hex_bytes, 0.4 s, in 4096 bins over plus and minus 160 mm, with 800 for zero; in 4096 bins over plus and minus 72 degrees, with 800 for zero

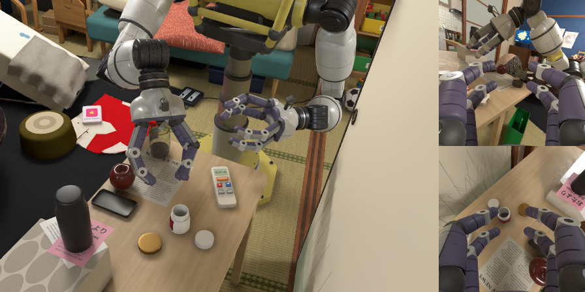R -72 828 822, 19 74 -65, -94 -4 -33, 65, tips 29 -45 235, 29 45 235, -29 45 235, -29 -45 235. L 123 844 1100, -93 -10 -35, -32 -19 93, 80, tips 29 53 234, 29 -53 235, -29 -53 235, -29 53 235. Camera 986, 6 65 76, 100 -9 0

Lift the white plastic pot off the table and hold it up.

9BC6C8A538157B284CAD98008008008008008008008008008008008006D55D8AC08E86E88D79A9800800800800800800800800800800800800
